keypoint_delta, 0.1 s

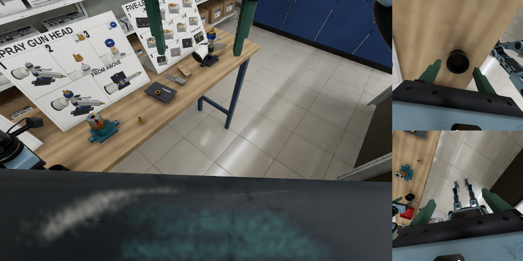R 5 136 253, 0 100 0, 100 0 -4, 110. L -444 466 170, 0 100 -1, 85 -1 -53, 76. Base. Camera 529, 0 83 56, 100 0 0

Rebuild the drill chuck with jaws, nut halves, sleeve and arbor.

R500500500 L501521499498501500498499500 B500500500
